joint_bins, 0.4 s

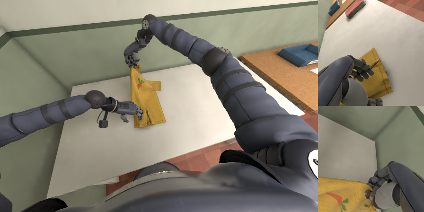R joints 86 13 -76 54 99 -67 -34, 667 1 228, 0 0 -100, 34 94 0, 0, tips 16 44 123, 20 60 125, 3 58 125, -13 54 122, -28 56 109. L joints 70 46 -90 115 85 -48 -23, 414 60 78, 0 0 -100, -5 100 0, 52, tips 15 -14 125, 21 -81 125, 4 -80 125, -12 -81 122, -27 -83 109. Torso joints 697. Base. Head -13 55. Camera 120 -16 597, 55 -13 -82, -23 -97 0

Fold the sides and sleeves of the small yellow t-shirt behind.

128 128 128 128 128 128 128 0 128 128 128 128 128 128 128 128 128 128 128 128 128 128 128 128 127 128 128 126 129 131 160 128 132 129 128 124 128 128 124 128 128 124 128 128 127 129 128 128 128 128 128 128
